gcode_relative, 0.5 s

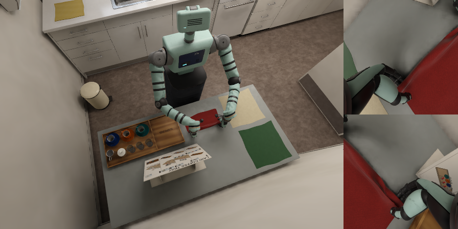R 494 -118 868, -57 -1 -82, 82 1 -57, 27, tips 13 20 104, 18 59 105, 4 59 105. L 491 122 867, -57 -1 -82, -82 -1 57, 27, tips 13 -20 105, 18 -59 106, 3 -59 105. Base. Camera 805 -366 2066, -38 11 -92, 31 95 -2

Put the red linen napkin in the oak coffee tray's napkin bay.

T1 G91 G1 X25.1 Y0.4 Z1.0 A-0.1 B-11.5 C0.0 S26.4
T2 G91 G1 X24.8 Y-0.3 Z0.1 A0.2 B-11.2 C0.0 S25.9
